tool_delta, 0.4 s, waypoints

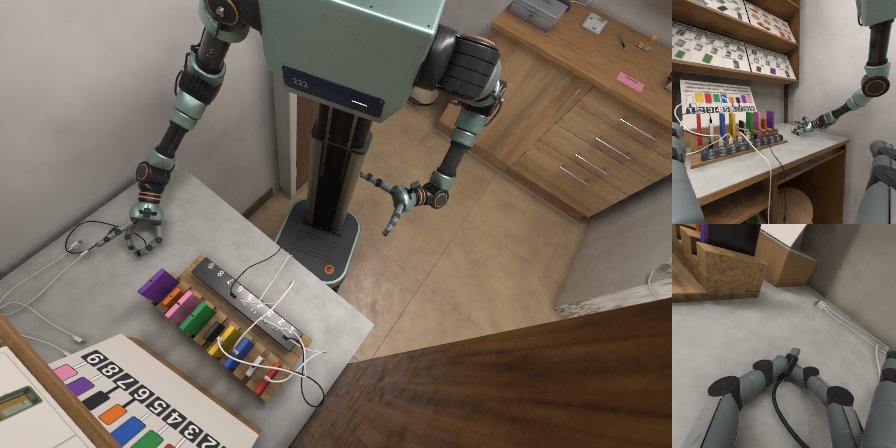R -475 970 339, -9 40 -91, -89 -45 -11, 44, tips 0 -5 142, 12 104 128, -12 10 147. L 201 800 461, -94 -20 -27, -29 5 96, 126, tips 0 96 132, 12 -103 128, -12 -103 128. Base. Camera 1848, 11 90 43, 99 -12 0

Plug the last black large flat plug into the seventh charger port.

R498499501500500500485t500509495i500500500m500484493 L500500500500500500500t500500500i500500500m500500500 B500500500
